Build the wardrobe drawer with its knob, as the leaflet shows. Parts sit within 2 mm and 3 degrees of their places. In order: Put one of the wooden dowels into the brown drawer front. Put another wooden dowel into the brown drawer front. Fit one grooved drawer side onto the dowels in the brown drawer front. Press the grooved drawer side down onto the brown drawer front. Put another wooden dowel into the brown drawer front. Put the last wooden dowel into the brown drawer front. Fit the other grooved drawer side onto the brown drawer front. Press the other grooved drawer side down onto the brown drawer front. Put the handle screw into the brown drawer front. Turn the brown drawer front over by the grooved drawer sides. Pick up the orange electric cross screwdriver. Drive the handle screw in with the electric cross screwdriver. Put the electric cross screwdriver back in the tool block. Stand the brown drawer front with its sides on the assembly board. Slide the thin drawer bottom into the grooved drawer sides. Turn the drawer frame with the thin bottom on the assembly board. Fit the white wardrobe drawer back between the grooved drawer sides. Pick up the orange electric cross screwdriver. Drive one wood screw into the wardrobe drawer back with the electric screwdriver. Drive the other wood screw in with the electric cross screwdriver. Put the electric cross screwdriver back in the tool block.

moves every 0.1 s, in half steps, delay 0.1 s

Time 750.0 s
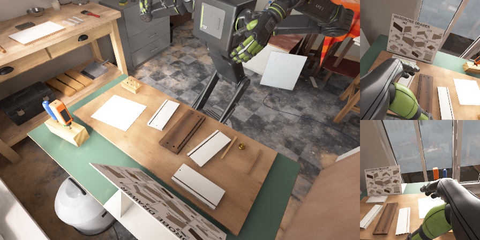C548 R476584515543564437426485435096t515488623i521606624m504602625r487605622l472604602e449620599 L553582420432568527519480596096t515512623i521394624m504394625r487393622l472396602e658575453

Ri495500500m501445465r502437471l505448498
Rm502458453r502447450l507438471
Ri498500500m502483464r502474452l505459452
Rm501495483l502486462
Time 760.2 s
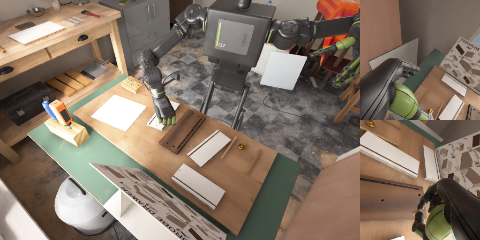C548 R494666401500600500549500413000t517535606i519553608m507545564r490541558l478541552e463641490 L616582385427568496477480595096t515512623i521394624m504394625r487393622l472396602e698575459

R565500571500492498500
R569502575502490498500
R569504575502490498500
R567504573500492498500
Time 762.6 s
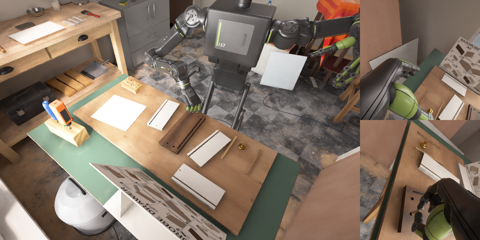C548 R522676431499600499560500420000t518534607i519552608m507545564r490542558l478541552e465650509 L616582385427568496477480595096t515512623i521394624m504394625r487393622l472396602e698575459

R500504500496500504500
R500502500
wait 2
R498500500
R498502500498500500500
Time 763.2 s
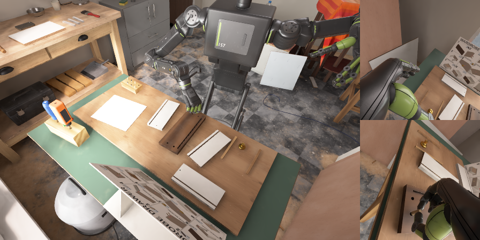C548 R522677431497600497560500420000t518534607i519552608m507545564r490542558l478541552e466650509 L616582385427568496477480595096t515512623i521394624m504394625r487393622l472396602e698575459

R498504500
R498506502
R498506502
R498506502
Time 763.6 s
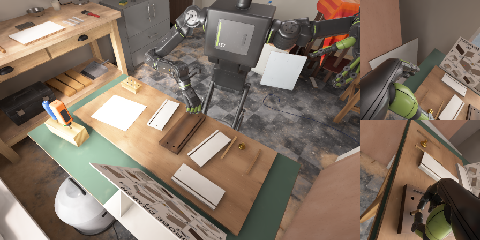C548 R522678430497600497560499420000t518534607i519552608m507545564r490542558l478541552e466650510 L616582385427568496477480595096t515512623i521394624m504394625r487393622l472396602e698575459

hold
R498504502
hold
Rt500504498
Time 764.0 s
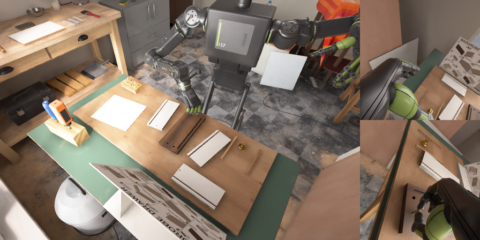C548 R522679430497600497560499420000t518534607i519552607m507545564r490542558l478541552e466651510 L617582385427568496477480595096t515512623i521394624m504394625r487393622l472396602e698575459

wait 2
Rt502510495i502491494m500500501r500500501
Rt503519489i504484488l500500501
Rt504526483i506478482r500500499l500501500
Ri506478481m500500499l500501499
R498504500i506477481r500501498
R498508500t504525482m500501498
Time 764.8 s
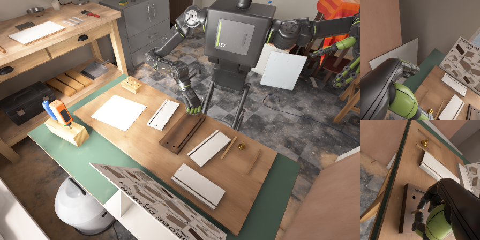C548 R522679430497600497560499420000t518535607i519553608m507544565r490542558l478542552e466651510 L617582385427568496477480595096t515512623i521394624m504394625r487393622l472396602e698575459

R498512500r500501499l500500499
R498516502
R498520502
R498524500
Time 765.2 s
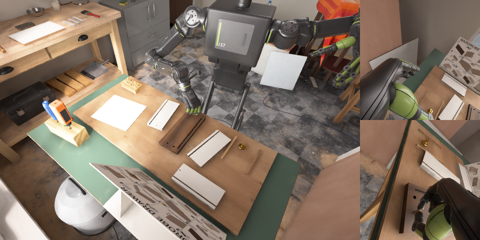C548 R522680430497600496560498420000t518535606i519552608m507545563r490543556l478542551e466651511 L616582386427568496477480595096t515512623i521394624m504394625r487393622l472396602e698575459

R498526500
R498526502
R498528500
R498528500
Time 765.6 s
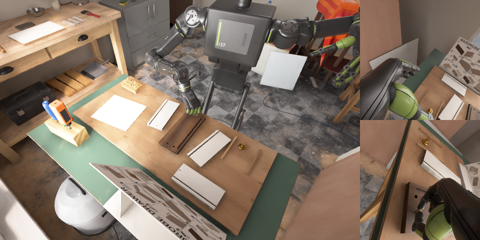C548 R522681430497600495560498420000t518535606i519553607m507545563r490543556l478542551e467651511 L617582386427568496477480595096t515512623i521394624m504394625r487393622l472396602e698575459

Ri505478482
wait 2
R498522502t501514493i502487493
R498518502502500500500t500500501i500499500
R500510500t500498500i500501500
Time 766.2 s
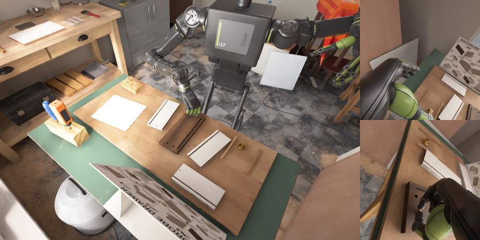C548 R522682430497600496560498420000t518535606i520553607m507545563r490543556l478542551e467651511 L617582386427568496477480595096t515512623i521394624m504394625r487393622l472396602e698575459

R500500500500500498500t500495500i499504500
R500490500t500492501i498511500m500499503r500499502l500500501
R500488502t500492501i498511500m500499506r500500504l500500503
R500482502t500499500i499507501r500499504l501499504
